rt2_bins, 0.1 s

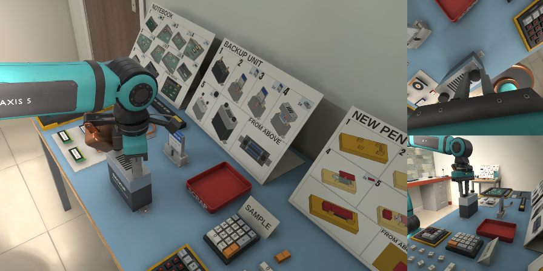R 563 -201 132, 0 0 -100, -73 -69 0, 23. Camera 186 -557 651, 70 35 -63, 50 -86 8

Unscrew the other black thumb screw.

0 128 128 128 128 128 128 254
